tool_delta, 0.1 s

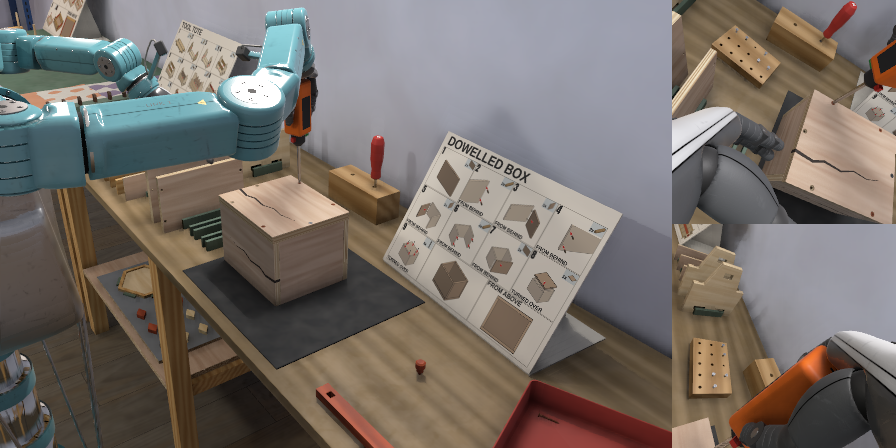R -66 439 1257, -2 100 4, 29 -4 96, 33, tips 27 22 124, 20 72 125, 4 68 123. L -264 484 1211, 54 44 -72, -35 -66 -66, 96, tips 15 12 123, 21 -106 124, 4 -106 125. Base. Camera 739, 1 48 88, 100 -1 0

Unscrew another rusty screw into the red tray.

R498498518502500499485t492536487i501475492m500492498 L501498500500500500499t500500501i500500500m500499500 B500500500
